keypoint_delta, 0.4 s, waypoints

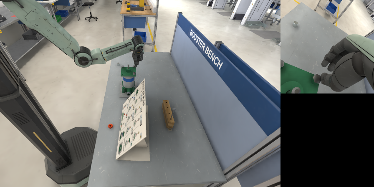R -7 590 979, 0 100 0, 11 0 99, 15, tips 19 45 146, 30 79 150, 8 79 150, -13 49 80. Base. Camera 808, 3 68 73, 100 -4 0

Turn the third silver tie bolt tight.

R473502497498500484502500516t499483503m500500500r500500500 B500500499
